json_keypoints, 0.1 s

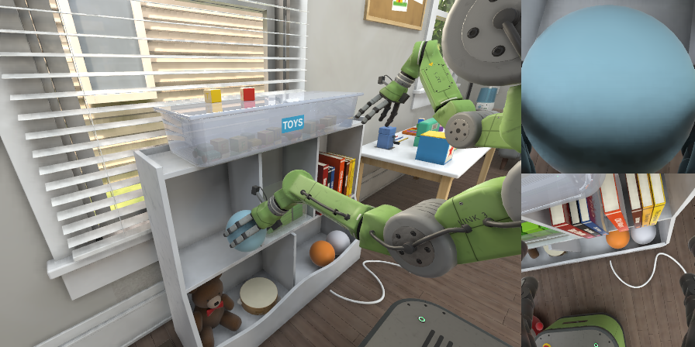R 497 -362 792, 49 10 -87, -15 -97 -20, 126, tips 18 -74 147, 18 74 147, -18 74 147, -18 -74 147. L 572 209 509, 62 26 -74, 17 -97 -20, 122, tips 18 69 148, 18 -69 147, -18 -67 148, -18 66 149. Camera 37 581 970, 72 -58 -38, -64 -77 -3
{"right": {"points": [438.9, -374.5, 895.8, 508.2, -291.6, 806.0, 486.6, -433.3, 777.4], "thumb": [18.4, -73.8, 146.7], "index": [18.4, 73.7, 146.7], "middle": [-18.4, 73.7, 146.7], "ring": [-18.4, -73.7, 146.7]}, "left": {"points": [498.5, 177.8, 598.5, 584.4, 140.5, 495.2, 560.5, 277.7, 523.4], "thumb": [18.4, 68.9, 147.7], "index": [18.4, -69.1, 147.5], "middle": [-18.4, -67.0, 148.2], "ring": [-18.4, 66.3, 148.6]}}

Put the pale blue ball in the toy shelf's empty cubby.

{"right": {"points": [438.9, -374.6, 895.8, 508.3, -291.7, 806.0, 486.6, -433.4, 777.4], "index": [18.4, 73.6, 146.7], "middle": [-18.4, 73.6, 146.7]}, "left": {"points": [535.5, 208.6, 574.1, 627.2, 175.2, 479.8, 603.2, 298.5, 498.2], "thumb": [17.5, 46.7, 152.5], "index": [20.4, -37.1, 152.5], "middle": [-16.4, -34.9, 152.2], "ring": [-16.4, 36.3, 152.6]}}
